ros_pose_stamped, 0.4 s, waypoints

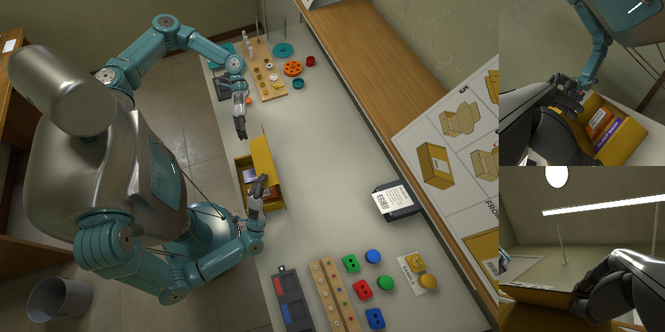R 441 -68 203, 58 81 5, -8 0 100, 0, tips 15 39 124, 22 49 125, 9 52 125. L 412 168 177, 2 -29 -96, 18 94 -28, 85, tips 15 3 125, 21 -97 125, 4 -97 126. Base. Camera 419 -429 993, -2 47 -88, 97 -20 -13
right_pose: {position: {x: 0.4408, y: -0.0678, z: 0.2026}, orientation: {x: 0.190, y: 0.664, z: 0.681, w: 0.242}}
right_gripper: {position: 0.0000}
right_thumb: {thumb_x: 0.0155, thumb_y: 0.0386, thumb_z: 0.1237}
right_index: {index_x: 0.0217, index_y: 0.0495, index_z: 0.1252}
right_middle: {middle_x: 0.0090, middle_y: 0.0524, middle_z: 0.1249}
left_pose: {position: {x: 0.4124, y: 0.1680, z: 0.1772}, orientation: {x: 0.089, y: 0.985, z: -0.145, w: 0.022}}
left_gripper: {position: 0.0850}
left_thumb: {thumb_x: 0.0151, thumb_y: 0.0031, thumb_z: 0.1247}
left_index: {index_x: 0.0214, index_y: -0.0970, index_z: 0.1254}
left_middle: {middle_x: 0.0041, middle_y: -0.0968, middle_z: 0.1257}
base: {forward: 0.0000, left: 0.0000, turn_left: 0.000}

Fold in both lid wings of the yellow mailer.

right_pose: {position: {x: 0.4425, y: -0.0675, z: 0.1997}, orientation: {x: 0.193, y: 0.666, z: 0.679, w: 0.240}}
right_thumb: {thumb_x: 0.0211, thumb_y: 0.0677, thumb_z: 0.1097}
right_index: {index_x: 0.0184, index_y: 0.0289, index_z: 0.1144}
right_middle: {middle_x: 0.0050, middle_y: 0.0374, middle_z: 0.1169}
left_pose: {position: {x: 0.4568, y: 0.1633, z: 0.2208}, orientation: {x: 0.306, y: 0.914, z: -0.258, w: 0.069}}
left_gripper: {position: 0.0855}
left_thumb: {thumb_x: 0.0151, thumb_y: 0.0030, thumb_z: 0.1247}
left_index: {index_x: 0.0213, index_y: -0.0974, index_z: 0.1253}
left_middle: {middle_x: 0.0041, middle_y: -0.0970, middle_z: 0.1257}
